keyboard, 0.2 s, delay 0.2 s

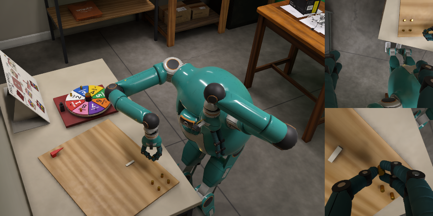R -12 1337 1149, 2 100 0, 100 -2 -2, 1, tips 0 -9 145, 12 10 147, -12 8 146. L 195 1015 955, 0 100 0, -61 0 79, 126, tips 0 75 145, 12 -74 147, -12 -74 147. Base. Camera 1426, 2 67 75, 100 -3 0

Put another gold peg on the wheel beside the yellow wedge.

R> a30 r1 w49 e9 x1
